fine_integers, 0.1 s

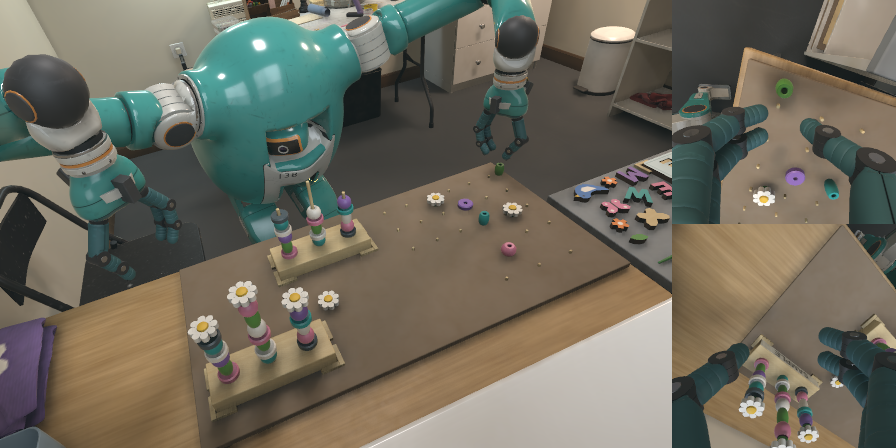R 401 -382 215, -1 1 -100, -54 84 1, 60, tips 0 -39 145, 12 38 147, -12 38 146. L 432 335 87, 0 0 -100, 100 5 0, 27, tips 0 23 146, 12 -22 146, -12 -22 147. Base. Camera 909 -345 581, -67 35 -65, 55 83 -12
40121,-38154,21482,8799,-30094,-174,5974,0,-3919,14547,1151,3765,14693,-1152,3765,14640,43202,33518,8687,21636,22712,-6,2714,0,2268,14555,1152,-2159,14650,-1151,-2153,14705,0,0,0

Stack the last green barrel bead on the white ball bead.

40129,-38165,21479,8797,-30089,-162,6019,0,-3943,14549,1151,3802,14696,-1152,3781,14719,43410,35206,7187,21637,22722,69,2764,0,2264,14561,1152,-2120,14652,-1151,-2142,14711,-7,26,0
